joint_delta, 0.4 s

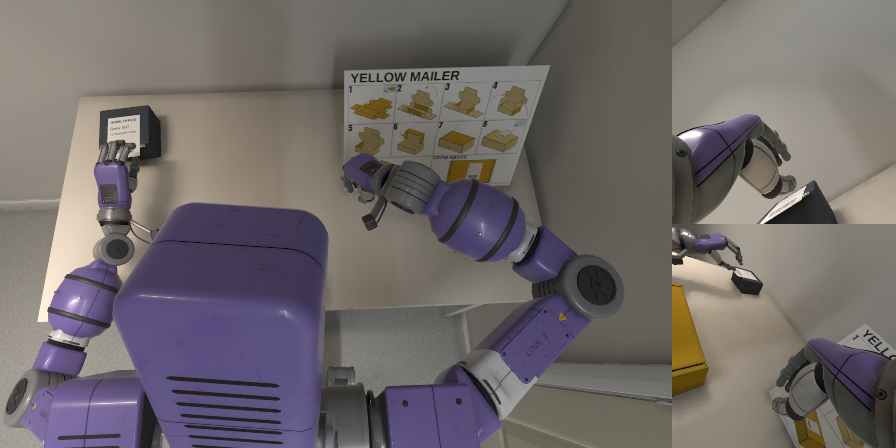R joints 110 60 -79 121 69 -62 31, 498 -140 951, 0 0 -100, 83 56 0, 16, tips 15 31 124, 21 62 125, 4 62 126, -12 63 121. L joints 33 52 -16 98 100 22 -50, 617 359 921, 90 0 -44, -44 -1 -90, 22, tips 15 -28 124, 21 -65 125, 4 -66 125, -12 -66 121. Torso joints 387. Base. Camera 169 -75 1721, 32 -2 -95, -3 -100 1

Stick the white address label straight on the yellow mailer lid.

R500500500500499500500501t500500500i500500500m500499500r500500500 L450495542503499548479501t500500500i500500500m500500500
